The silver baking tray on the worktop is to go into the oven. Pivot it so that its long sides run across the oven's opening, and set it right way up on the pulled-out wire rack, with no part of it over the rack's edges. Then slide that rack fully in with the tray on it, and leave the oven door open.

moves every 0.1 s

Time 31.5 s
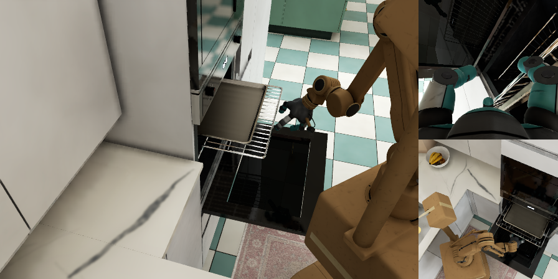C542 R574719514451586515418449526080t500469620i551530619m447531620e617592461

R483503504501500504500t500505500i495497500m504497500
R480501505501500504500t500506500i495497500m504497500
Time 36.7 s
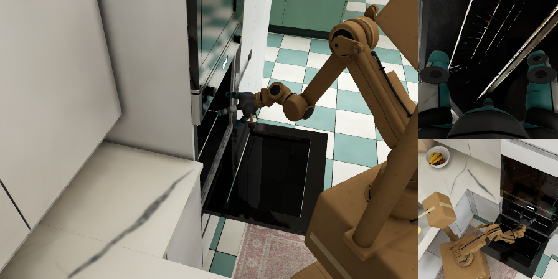C542 R523715530421555525447417516131t500424622i567538621m436537623e597607469

R548479486497500492500
R546476486498500492500
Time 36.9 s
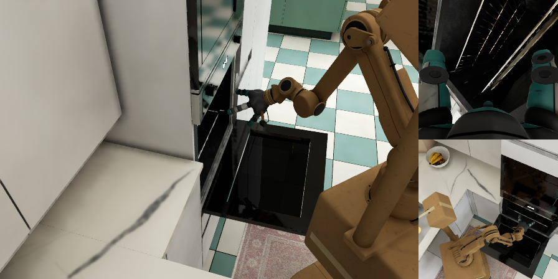C542 R533711527424560524443420518133t500420620i569540620m431540620e603600465

R544476486498500493500
R539479488498500493500
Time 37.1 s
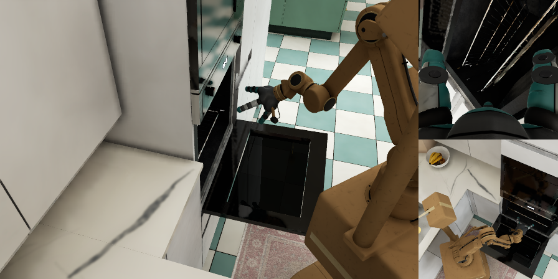C542 R542705524427564523439423519133t500419620i570540619m430540620e609594460

R531484491498500494500
R521490494
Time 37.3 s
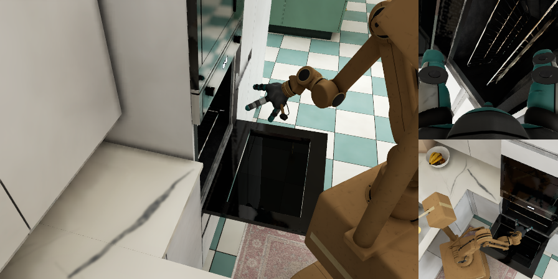C542 R548702522430568522435426520133t500419620i570540619m430540620e614589455

R513494496499500498500
R506497498
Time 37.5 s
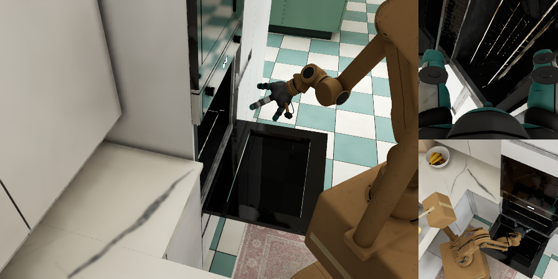C542 R551700521431569522434427520133t500419620i570541619m430540620e616588454

hold
hold
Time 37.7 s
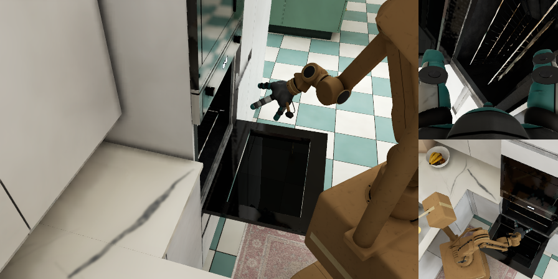C542 R552700521431569521434428520133t500419620i570541619m430540620e616587453

hold
hold
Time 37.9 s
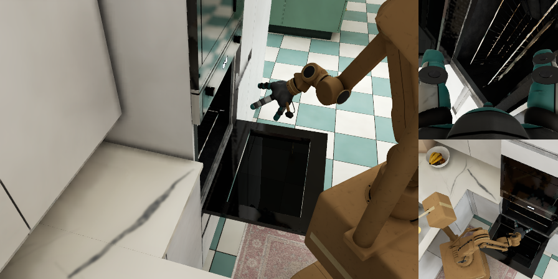C542 R552700521431569521434428521133t500419620i570541619m430540620e616587453

hold
hold
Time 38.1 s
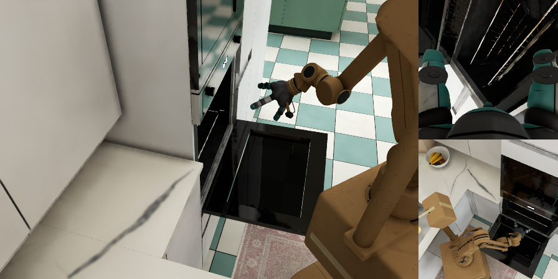C542 R552700521431569521434428521133t500419620i570541619m430540620e616587453

hold
hold
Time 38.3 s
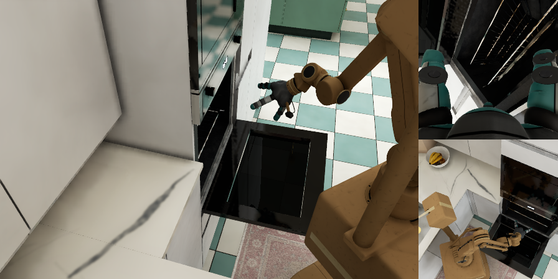C542 R552700521431569521434428521133t500419620i570541619m430540620e616587453

done
